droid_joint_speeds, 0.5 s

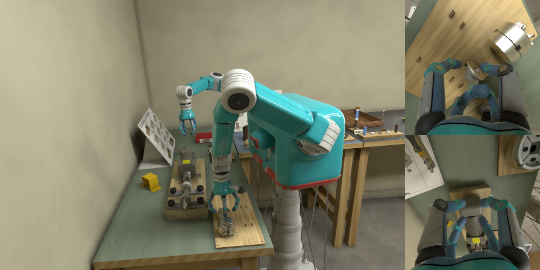R joints 95 84 -82 114 -72 87 110, 404 -335 200, -1 0 -100, -49 87 0, 38, tips 0 -26 123, 26 0 123, 0 26 123, -26 0 123. L joints 126 34 -136 125 -76 32 171, 339 166 43, 1 8 -100, 13 99 8, 0, tips 0 28 123, 35 0 123, 0 17 79, -35 0 123. Torso joints 458. Base. Camera 501 958 634, -12 -93 -33, -98 16 -8

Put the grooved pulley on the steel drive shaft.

[0.00, 0.00, 0.00, 0.00, 0.00, 0.00, 0.00, 0.70, 0.000, 0.000, 0.000, 0.000, 0.000, 0.000, 0.000, 0.000, 0.000, 0.000, 0.000, 0.000, 0.06, -0.21, -0.19, -0.03, 0.04, -0.26, 0.02, 1.00, 0.000, 0.000, 0.000, 0.000, 0.000, 0.000, 0.000, 0.000, 0.000, 0.000, 0.000, 0.000, 0.001, 0.000, 0.000, 0.000]
